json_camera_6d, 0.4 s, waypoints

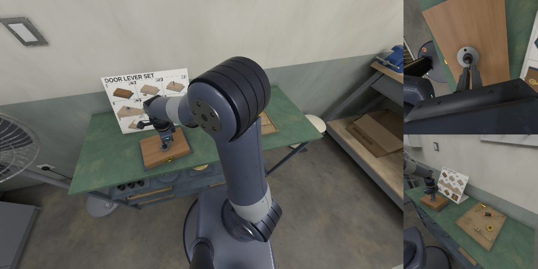R -160 38 651, 0 60 80, -40 -74 55, 8. Camera 1442, 0 -57 -82
{"arm": {"position": [-0.160, 0.038, 0.651], "rotation": [-0.918, 0.315, -0.239, -0.396, -0.736, 0.549], "gripper": 0.008}}

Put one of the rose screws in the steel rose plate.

{"arm": {"position": [-0.161, 0.041, 0.655], "rotation": [-0.918, 0.315, -0.239, -0.396, -0.737, 0.548], "gripper": 0.000}}
